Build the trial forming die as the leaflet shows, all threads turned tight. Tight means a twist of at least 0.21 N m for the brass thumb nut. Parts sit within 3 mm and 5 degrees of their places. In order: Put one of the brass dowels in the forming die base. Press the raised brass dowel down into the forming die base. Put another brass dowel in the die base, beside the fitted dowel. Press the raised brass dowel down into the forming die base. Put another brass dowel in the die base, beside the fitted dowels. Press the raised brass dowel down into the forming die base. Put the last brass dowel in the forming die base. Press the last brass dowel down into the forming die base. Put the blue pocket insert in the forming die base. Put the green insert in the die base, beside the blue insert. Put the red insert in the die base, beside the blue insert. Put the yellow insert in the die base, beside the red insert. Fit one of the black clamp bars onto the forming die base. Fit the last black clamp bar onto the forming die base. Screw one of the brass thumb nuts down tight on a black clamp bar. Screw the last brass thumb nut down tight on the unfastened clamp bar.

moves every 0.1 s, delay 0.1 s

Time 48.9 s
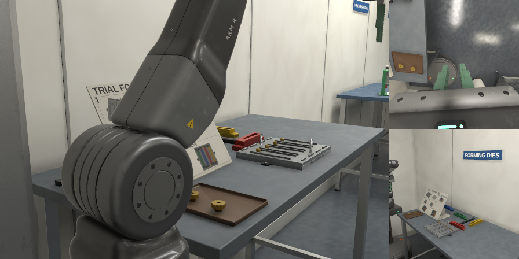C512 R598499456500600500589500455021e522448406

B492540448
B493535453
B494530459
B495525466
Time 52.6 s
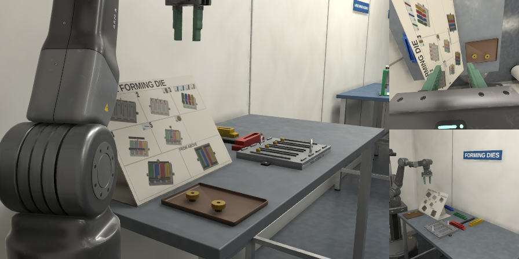C512 R490500510497600502575504434051e462442422

R451521534501500502503
R451523534
R452525533501501501500
R454528532
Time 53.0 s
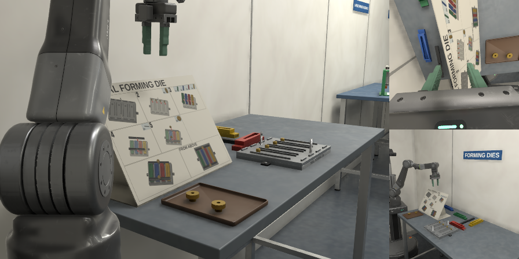C512 R468509526496600503575506434051e455449434

R455531531
R457535529501500501500
R459539528
R463544525
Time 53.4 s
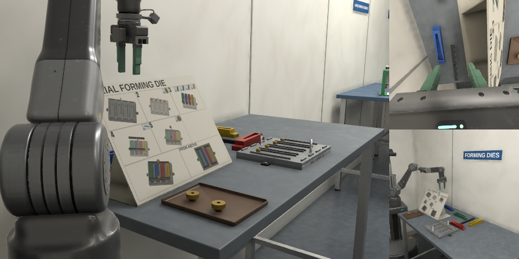C512 R449524540495600504574506433054e446460447

R468549522501500501500
R475553517
R482557512
R489558506501500500500
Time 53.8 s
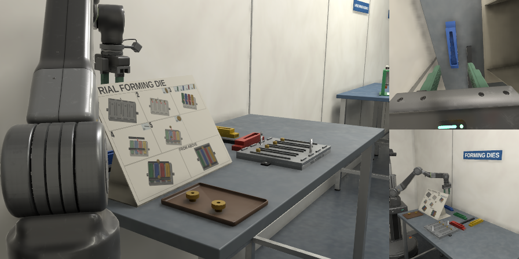C512 R436546550494600504574507433054e440472456

R496554502
R500542499
R500530499
R500514499
